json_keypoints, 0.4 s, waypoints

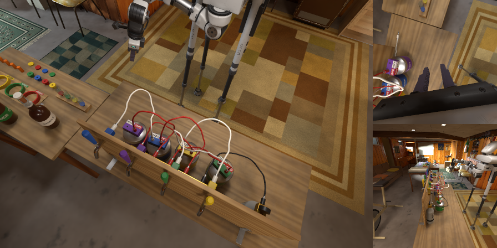R 632 -285 416, 14 -24 -96, -86 -51 0, 28. Base. Camera 1181 258 1085, -44 -17 -88, -45 89 5
{"arm": {"points": [615.6, -256.0, 531.0, 653.2, -272.7, 415.8, 611.8, -297.2, 415.9]}, "base": [0.0, 0.0, 0.000]}

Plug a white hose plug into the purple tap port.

{"arm": {"points": [616.7, -257.9, 529.8, 654.1, -274.4, 414.4, 612.8, -298.8, 414.5]}, "base": [33.3, -50.5, 0.000]}
